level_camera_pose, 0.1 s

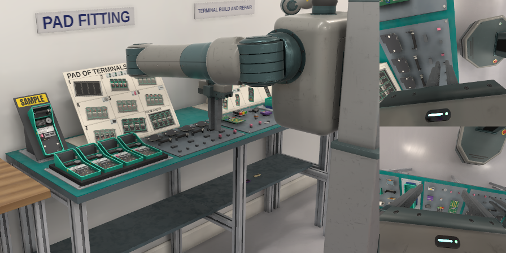R 378 358 1841, 0 100 0, -72 0 -70, 128. L 85 519 1670, 0 100 -1, 68 0 -73, 17. Base. Camera 572, 0 30 96, 100 1 0
R594589710500600500428500430128 L521630667500600499568500427017 B500500500

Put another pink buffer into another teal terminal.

L527631671500600500568500427017
